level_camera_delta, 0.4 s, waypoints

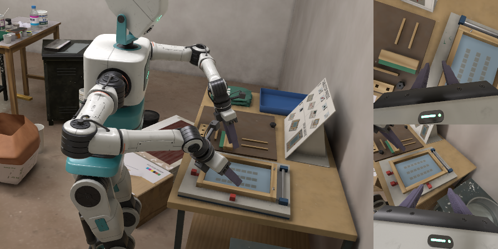R 202 727 1119, 55 71 45, 64 0 -77, 80. L 271 811 1495, 37 93 1, 27 -9 -96, 41. Base. Camera 1719, 4 45 89, 100 -9 0

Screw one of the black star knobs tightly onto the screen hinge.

R500500500 L446505571484419528500 B500500500
